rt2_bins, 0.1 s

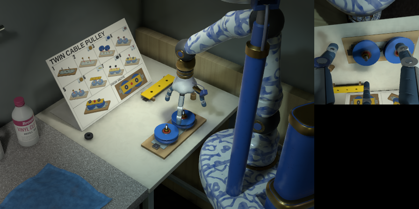R 315 166 96, -1 0 -100, 9 100 0, 142, tips 0 -82 146, 71 41 147, -71 41 147. Base. Camera -831 706 1130, 73 -28 -63, -35 -94 0

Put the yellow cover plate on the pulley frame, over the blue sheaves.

0 132 128 128 128 128 124 0 128 131 128 127 127 128 129 127 128 128 128 128
